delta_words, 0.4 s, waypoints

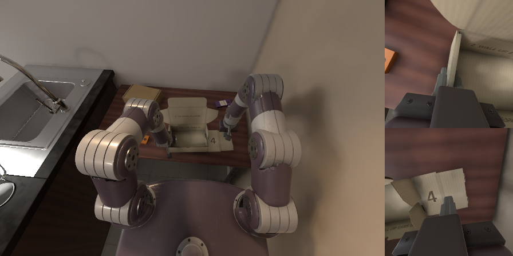R 192 766 454, 0 100 8, 100 0 -2, 0. L -137 816 444, 0 88 48, 100 -1 2, 14. Base. Head 3 57. Camera 1622, 0 84 54, 100 0 0

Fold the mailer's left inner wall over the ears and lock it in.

R right 37 down 52 near 8 tipnear 4 cw 1 L left 38 down 1 away 6 cw 3 close 2 B500500500
